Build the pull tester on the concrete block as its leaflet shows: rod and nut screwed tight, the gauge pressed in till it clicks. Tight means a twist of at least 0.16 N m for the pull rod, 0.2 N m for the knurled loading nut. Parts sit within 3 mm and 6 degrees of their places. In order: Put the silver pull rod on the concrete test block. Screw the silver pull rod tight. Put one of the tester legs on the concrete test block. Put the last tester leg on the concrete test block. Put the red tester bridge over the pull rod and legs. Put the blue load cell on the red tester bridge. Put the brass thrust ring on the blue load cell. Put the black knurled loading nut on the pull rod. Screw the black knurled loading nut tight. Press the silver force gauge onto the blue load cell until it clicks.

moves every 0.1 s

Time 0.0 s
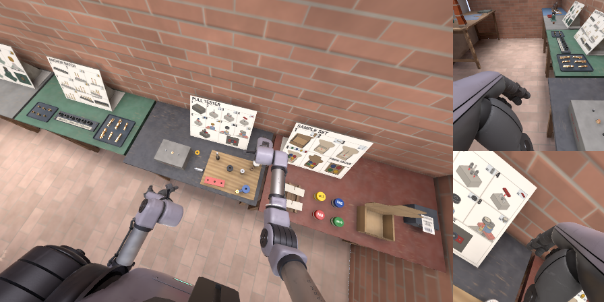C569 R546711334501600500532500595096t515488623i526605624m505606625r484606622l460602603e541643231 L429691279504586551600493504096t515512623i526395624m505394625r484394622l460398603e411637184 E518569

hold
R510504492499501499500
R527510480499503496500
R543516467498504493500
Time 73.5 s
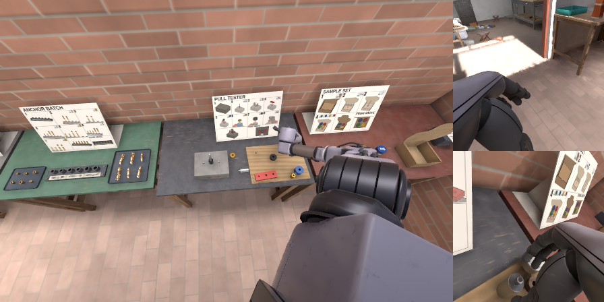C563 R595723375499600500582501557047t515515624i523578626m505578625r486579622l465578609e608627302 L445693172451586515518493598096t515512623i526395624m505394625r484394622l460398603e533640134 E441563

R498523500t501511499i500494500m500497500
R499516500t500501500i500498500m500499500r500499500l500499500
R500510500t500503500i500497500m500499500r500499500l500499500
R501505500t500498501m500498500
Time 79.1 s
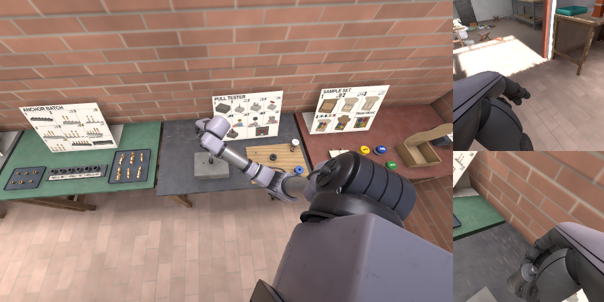C563 R469677354485599495448496585019t516532624i522567626m505565625r488559622l469560609e552652289 L445693172451586515518493598096t515512623i526395624m505394625r484394622l460398603e533640134 E441563

R488557466509472491500
R494557470507478493500t505537482i498473489m500487494
R500552477505485496500
R504543484503491498500
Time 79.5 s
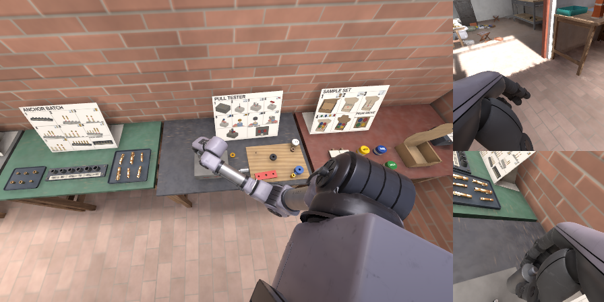C563 R467699343494600501426495567019t515532624i522566626m505565625r488559622l469560609e550654275 L445693172451586515518493598096t515512623i526395624m505394625r484394622l460398603e533640134 E441563

R505530491
R504518495500498500500
R502509498
R502503500
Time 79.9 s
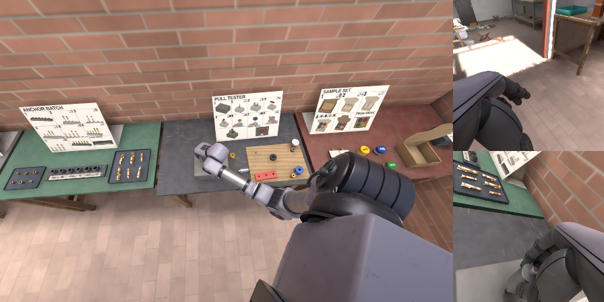C563 R468706340494600501424495564019t515532624i522566626m505565625r488559622l469560609e552655273 L445693172451586515518493598096t515512623i526395624m505394625r484394622l460398603e533640134 E441563

hold
hold
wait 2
R500504501
R500509501500500499500
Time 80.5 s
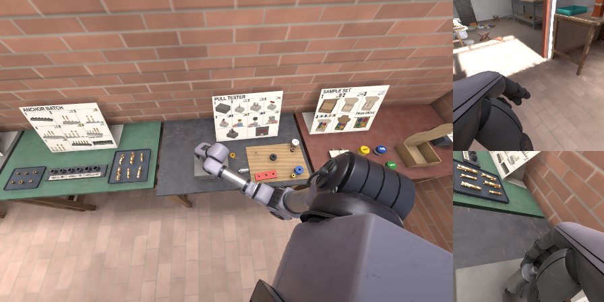C563 R469708341495600501424495564019t515532624i522566626m505565625r488559622l469560609e552655273 L445693172451586515518493598096t515512623i526395624m505394625r484394622l460398603e533640134 E441563

R500510501
R499507500
R500505500
R500505500
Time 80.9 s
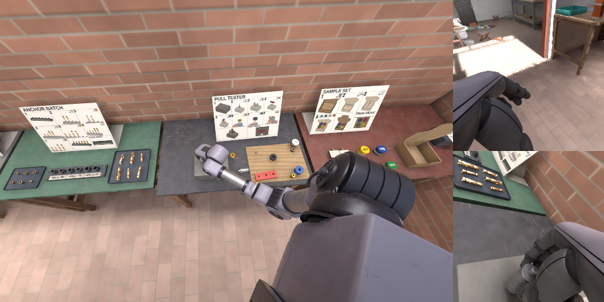C563 R469711341495600501424496564019t515532624i522566626m505565625r488559622l469560609e551655273 L445693172451586515518493598096t515512623i526395624m505394625r484394622l460398603e533640134 E441563

R500506500
R500507500
R500506501
R500505501
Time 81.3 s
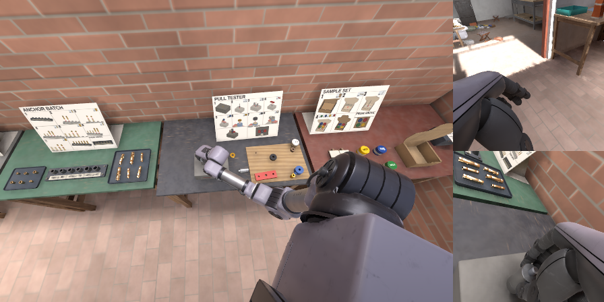C563 R469714341495600501424496564019t515532624i522566626m505565625r488559622l469560609e551655273 L445693172451586515518493598096t515512623i526395624m505394625r484394622l460398603e533640134 E441563

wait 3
R500501500t503519494i499486496m500493497
Rt499500500i500499500m500499500
Rt500499500i500501500m500501500r500501500l500501500
hold
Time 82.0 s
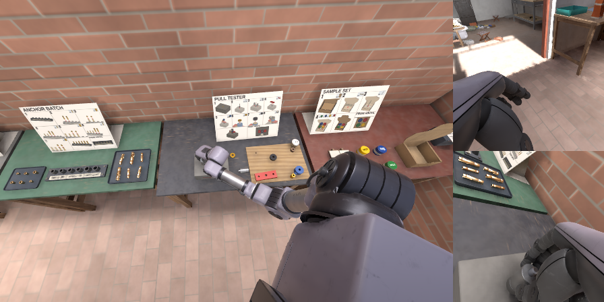C563 R469714341495600501424496564022t514529624i522568626m505566625r488559622l469560609e551655273 L445693172451586515518493598096t515512623i526395624m505394625r484394622l460398603e533640134 E441563

Rt500500499i500501500m500501500r500502500l500502500
Ri500501500m500501500r500502500l500502500
Rt500496500i500505500m500505500r499506500l499505500
Rt501492500i501506499m500508499r499510500l498509500
Ri500503500m500506500r499509500l498509500
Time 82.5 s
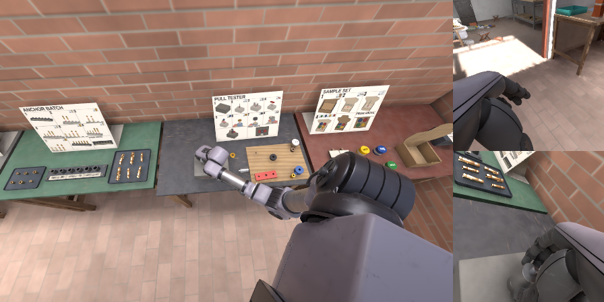C563 R469715341495600501424496564031t515526624i523572626m505571625r488566622l468566609e551655273 L445693172451586515518493598096t515512623i526395624m505394625r484394622l460398603e533640134 E441563

Rt500496500i500500499m500501500
R500497500t500497501i500501500m500501501r500504500l499505500
R500493500m500501500r500504500l499504500
R500484500500501499500m500501500
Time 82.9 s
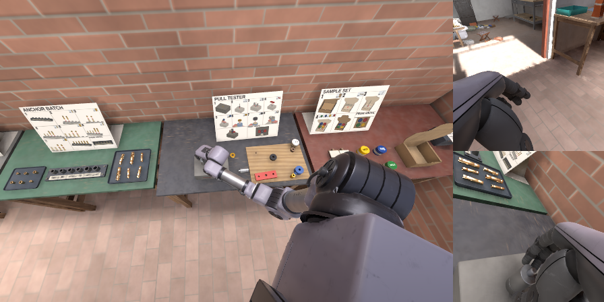C563 R469713341495600501424496564039t515520625i523574626m505575625r487574622l466574609e551655273 L445693172451586515518493598096t515512623i526395624m505394625r484394622l460398603e533640134 E441563

R500473500
R505464499503503500500t500497500i500502500m500502500r500503500l499503500
R514458498509507502500t500496500i500504500m500504500r500504500l499504500
R527458494513510506500
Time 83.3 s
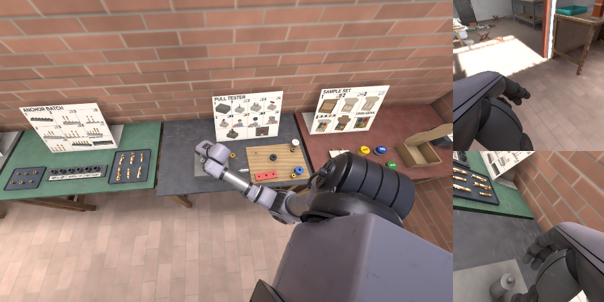C563 R468697339494599510429489570045t515517625i523577626m505577625r486578622l465578609e549656267 L439693170451586516519493598096t515512623i526395624m505394625r484394622l460398603e527640132 E441563

R541462492516512513500
R553472492514513515500
R560482492509514511500
R562494493504515505500
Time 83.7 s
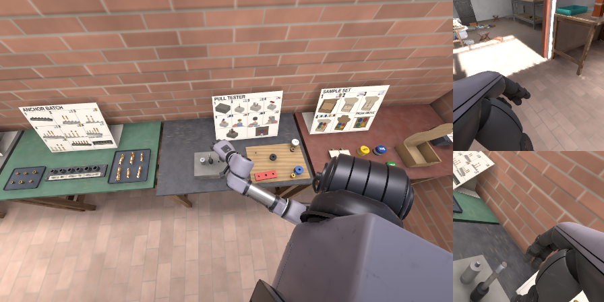C563 R494686338482594528446467578047t515516625i523578626m505579625r486579622l465579609e577652257 L445693172451586515518493598096t515512623i526395624m505394625r484394622l460398603e533640134 E441563

R561507494500517500500
R557518494498519492500
R544526496497520482500
R531531498495520474500
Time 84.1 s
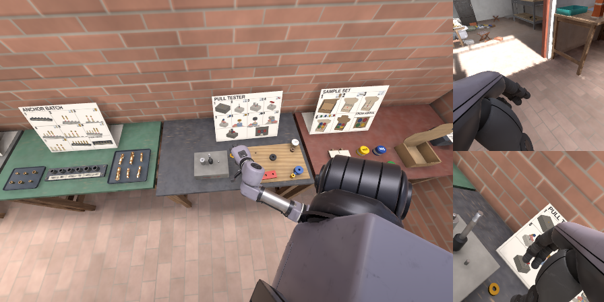C563 R516694336505596528465476590047t515516625i523578626m505579625r486579622l465579609e589648253 L445693172451586515518493598096t515512623i526395624m505394625r484394622l460398603e533640134 E441563

R521533499494520467500
R515535499494519465500
R511541499494518465500
R509545500495516471500
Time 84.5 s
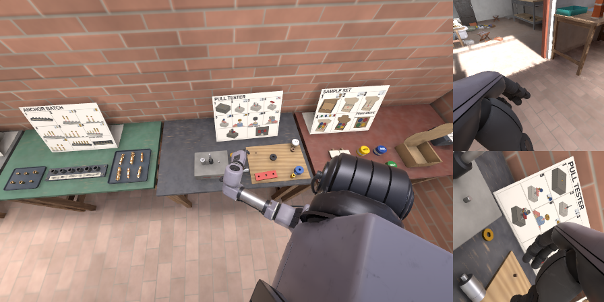C563 R524709335553584512483496599047t515516625i523578626m505579625r486579622l465579609e569654256 L445693172451586515518493598096t515512623i526395624m505394625r484394622l460398603e533640134 E441563

R506543500497511481500
R504537500498506490500
R502525499499502496500
R501514500
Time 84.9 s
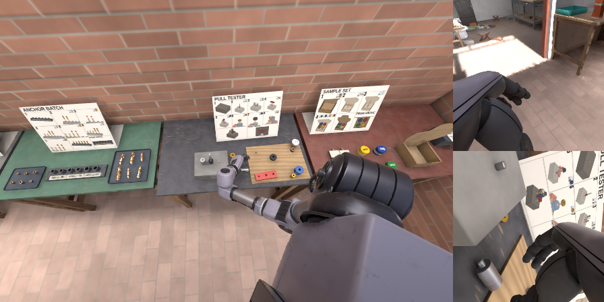C563 R526722335564576506491500600047t515516625i523578626m505579625r486579622l465579609e558655262 L445693172451586515518493598096t515512623i526395624m505394625r484394622l460398603e533640134 E441563

hold
hold
hold
R499506500
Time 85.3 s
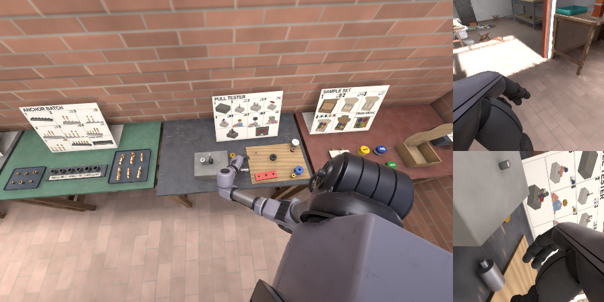C563 R526723335564576506491500600047t515516625i523578626m505579625r486579622l465579609e558655262 L445693172451586515518493598096t515512623i526395624m505394625r484394622l460398603e533640134 E441563

R498514500500499501500
R497522500
R497527500500498501500t500504500i500498500m500498500r500498500l500498500
R497527500t500502500i500499500r500496500l501496500
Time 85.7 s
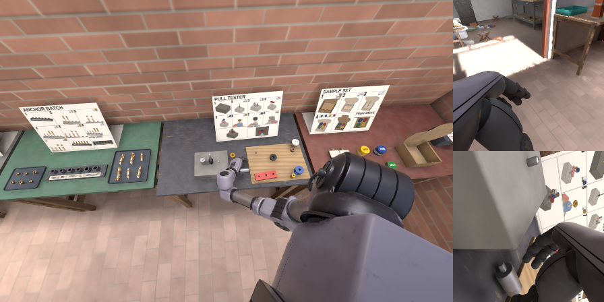C563 R525732335563577507489500599045t515517625i523577626m505578625r486578622l465578609e555655264 L445693172451586515518493598096t515512623i526395624m505394625r484394622l460398603e533640134 E441563

R499523500t500510498i500495499m500498499
R500517500t500502500i500498500m500499500r500499500l500499500
R500511500t500502500m500499500r500499500l500499500
R500505500t501509499i500495500m500496500r500499500
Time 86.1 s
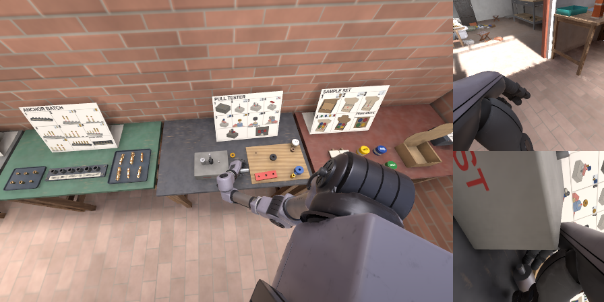C563 R525739335563577507489500599039t515521624i523575625m505576625r487575622l466575609e551655267 L445693172451586515518493598096t515512623i526395624m505394625r484394622l460398603e533640134 E441563

Rt500499500i500499500m500499500
R501501499499500500500m500499500
R500500499t499498501i500499500m500499500r500498500l500498500
Rt500503500i500495500m500495500r500495500l501495500
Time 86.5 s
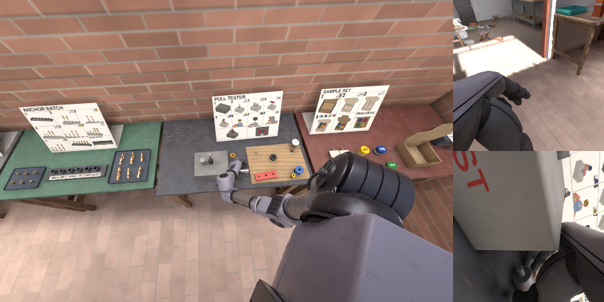C563 R525739335563577507489500599037t515522624i523574625m505574625r487574622l466574609e551655267 L445693172451586515518493598096t515512623i526395624m505394625r484394622l460398603e533640134 E441563

Rl501495500
Rt500505500i500495500m500495500r500495500l501495500
Ri500495500m500495500r500495500l501495500
Rt500503500i500495500m500495500r500495500l501495500
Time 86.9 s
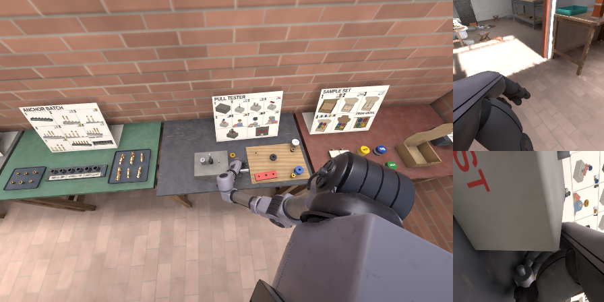C563 R525739335563577507489500599025t515527625i522567626m505567625r487567622l468567609e551655267 L445693172451586515518493598096t515512623i526395624m505394625r484394622l460398603e533640134 E441563

Rt500499500i500495500m500495500r500495500l501495500
Rt500502500i500499500m500501500r500495500l501495500
Rt501518495i499492498m500497499
Rt504534487i499485495m500494497
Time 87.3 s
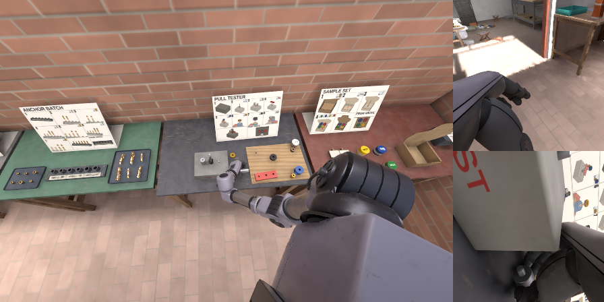C563 R525739335563577507489500599023t515528625i522566626m505566625r488562622l469562609e551655267 L445693172451586515518493598096t515512623i526395624m505394625r484394622l460398603e533640134 E441563

Rt505542479i498478491m500489495
R501498500t506539481i498477491m500488495
R501494500t506538481i498475490m500486495r500498500l500499500
R500488501t507537482m500484494
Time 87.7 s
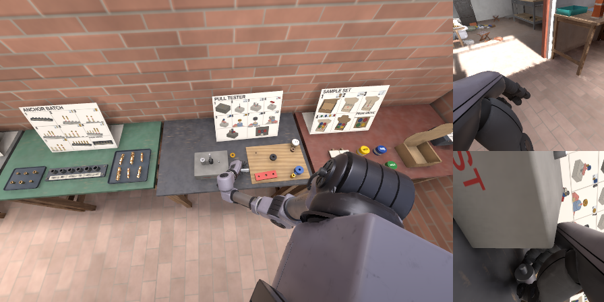C563 R525737335563577507489500599020t514532623i522567626m505567625r488560622l469561609e552655266 L445693172451586515518493598096t515512623i526395624m505394625r484394622l460398603e533640134 E441563

R499482501t506534484i498476491m500485495
R499476500t505527489i498480493m500488496
R500473500t506528489
R500477500t506532486i498477492m500487495
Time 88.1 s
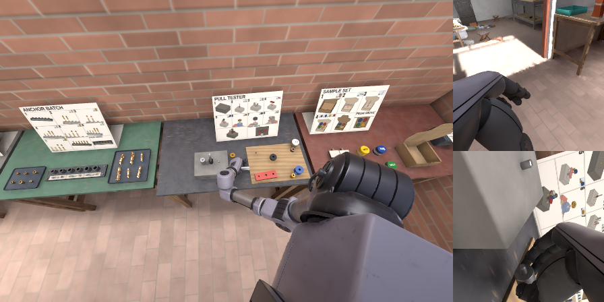C563 R525728335563577507489500599020t515531624i522567626m505567626r488559622l469561609e556655263 L445693172451586515518493598096t515512623i526395624m505394625r484394622l460398603e533640134 E441563

R500484501t506536483i498475490m500486494
Rt506538481i498474490m500485494
R500497500
hold
hold
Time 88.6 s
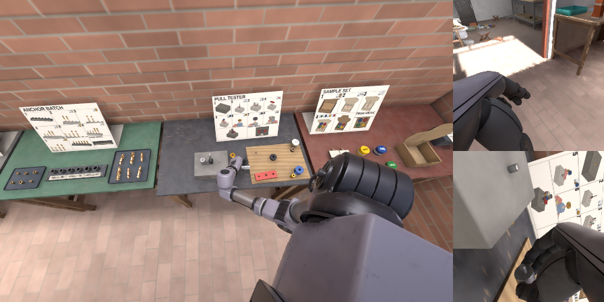C563 R525725335563577507489500599020t515531624i522566626m505567626r488559622l469561609e557655262 L445693172451586515518493598096t515512623i526395624m505394625r484394622l460398603e533640134 E441563

R496498502502501503500
R492495503504502508500
R485490506507504517500
R479485507509506525500
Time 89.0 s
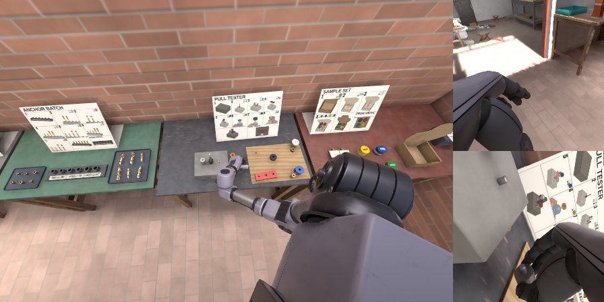C563 R521723336554584509492494600020t515531624i522566626m505567626r488559622l469561609e558655261 L445693172451586515518493598096t515512623i526395624m505394625r484394622l460398603e533640134 E441563

R475479510511508531500
R474476510512509532500
R474473509511509533500
R475472508510508534500
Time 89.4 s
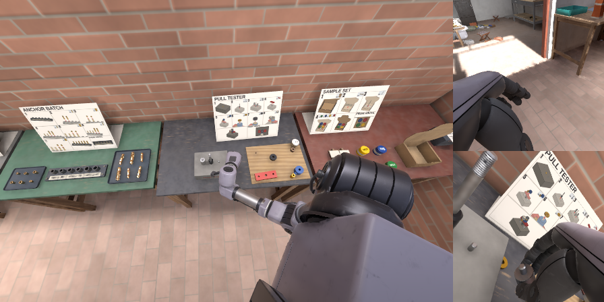C563 R509715340514597520511479597020t515531624i522566626m505567626r488559622l469561609e563655259 L445693172451586515518493598096t515512623i526395624m505394625r484394622l460398603e533640134 E441563

R476470508510508536500
R478470507509508535500
R479472505507507535500
R480476503506506535500
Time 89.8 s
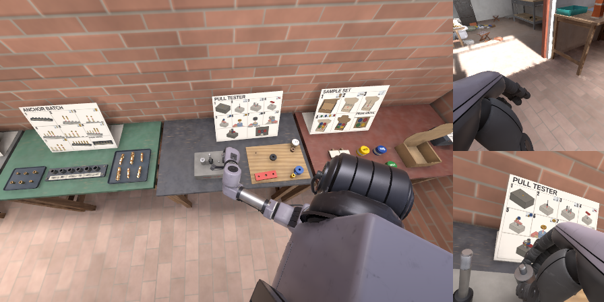C563 R498702344468589532533478592020t514531624i522566626m505567626r488559622l469561609e569654256 L445693172451586515518493598096t515512623i526395624m505394625r484394622l460398603e533640134 E441563

R484488501503504531500
R487500498501502528500
R492513497500501519500
R497520496499500511500
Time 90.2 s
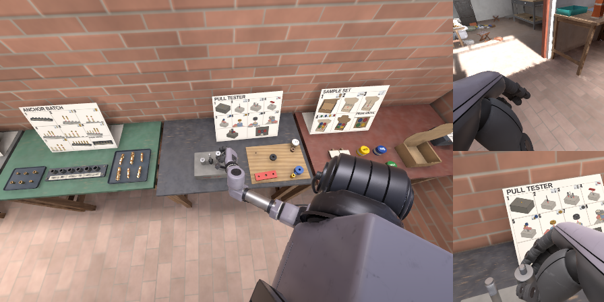C563 R491701343439571536543490590020t514531624i522566626m505567626r488559622l469561609e573653257 L445693172451586515518493598096t515512623i526395624m505394625r484394622l460398603e533640134 E441563

R500520497
R502515498499499502500
R501508499t508537482m500485493
hold
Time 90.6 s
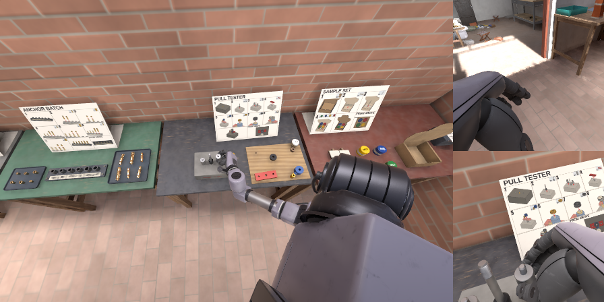C563 R491707342436568535542493590020t514531624i522566626m505567626r488559622l469561609e574653258 L445693172451586515518493598096t515512623i526395624m505394625r484394622l460398603e533640134 E441563

R500499500
hold
hold
hold
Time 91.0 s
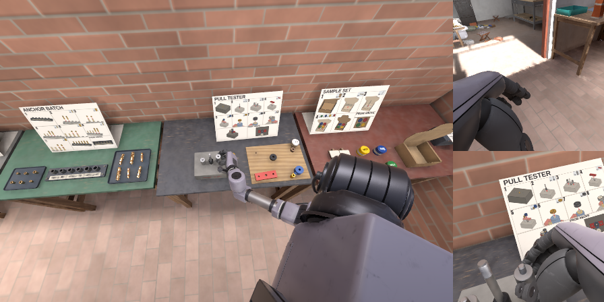C563 R491707342436568535542493590020t516531624i522566626m505566625r488559622l469561609e574653258 L445693172451586515518493598096t515512623i526395624m505394625r484394622l460398603e533640134 E441563

R501503500498500501500
R501507499496500503500
R501509499
R501507500
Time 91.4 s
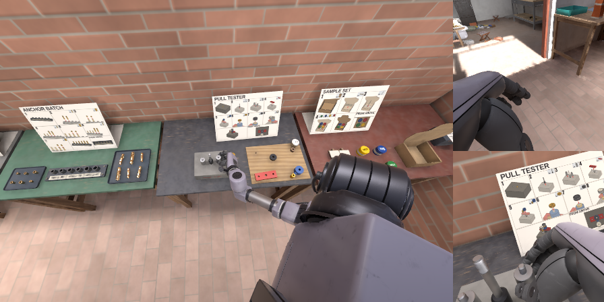C563 R491710342434568532542498591020t516531624i522566626m505566625r488559622l469561609e574653259 L445693172451586515518493598096t515512623i526395624m505394625r484394622l460398603e533640134 E441563

R500506501
R500506501
R500507500
R500507500
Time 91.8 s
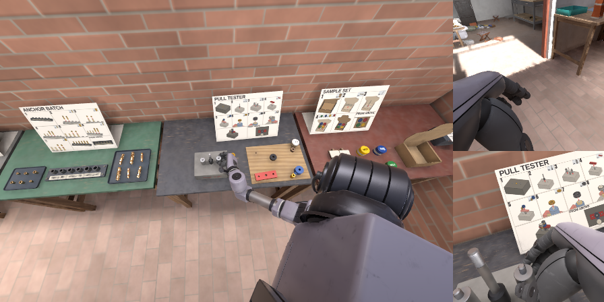C563 R491713342434568533542498591020t516531624i522566626m505566625r488559622l469561609e573653260 L445693172451586515518493598096t515512623i526395624m505394625r484394622l460398603e533640134 E441563

R500506500
R500505500
hold
hold
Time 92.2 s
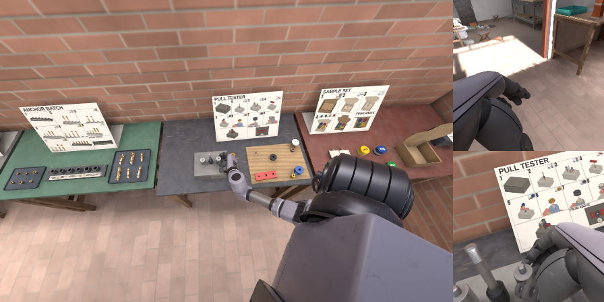C563 R491714342434568533542498591020t516531624i522566626m505566625r488559622l469561609e573653261 L445693172451586515518493598096t515512623i526395624m505394625r484394622l460398603e533640134 E441563

Rt504529488i498480493m500489496
Rt501510497i499493498m500496499
R500502500t500499500i500501500m500501500
Rr500501500l500501500
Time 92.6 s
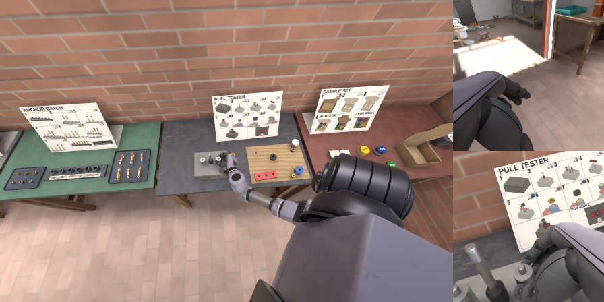C563 R491714342434568533542498591023t516529624i522567626m505567625r488559622l469561609e573653261 L445693172451586515518493598096t515512623i526395624m505394625r484394622l460398603e533640134 E441563

Ri500501500m500501500r500502500l500502500
Rt500500499i500501500m500501500
Rt500498500i500503500m500503500r500504500l499504500
Rt500493500i501506500m500507500r499508500l498508500
Rt499492500i500504499r499510500l498509500
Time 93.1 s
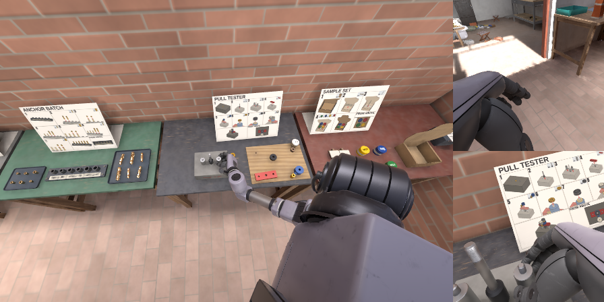C563 R491715342434568533542498591029t516526624i523571626m505571625r488564622l468566609e573654261 L445693172451586515518493598096t515512623i526395624m505394625r484394622l460398603e533640134 E441563

Rt499495500i500501499m500503500
R500499500r500505500l499504500
R500495500t500498500i500502500m500501500r500504500l499504500
R501490499m500501500
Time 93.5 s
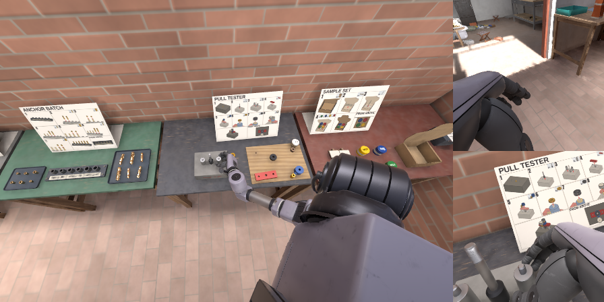C563 R491714342434568533542498591037t515521624i523572625m505574625r487573622l466573609e573653260 L445693172451586515518493598096t515512623i526395624m505394625r484394622l460398603e533640134 E441563

R501483499
R502478500500500499500r500501500
R512481499499498496500
R525490496497497492500t500498500i500502500m500502500r500503500l499502500
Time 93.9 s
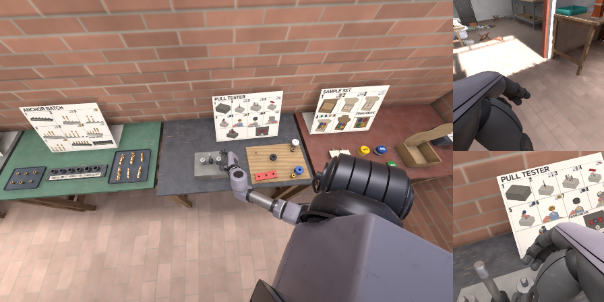C563 R493706342435569531541497591040t515519624i523574625m505575625r487575622l466575609e576653258 L444693172451586515518493598096t515512623i526395624m505394625r484394622l460398603e533640134 E441563

R538497492496495483500t500494500i501506500m500505500r499506500l499506500
R545501490496494475500t500491500i501509500m500508500r499509500l498508500
R550504489498491472500t500490500i501510500m500509500r499509500l498508500
R554507489499488473500m500507500
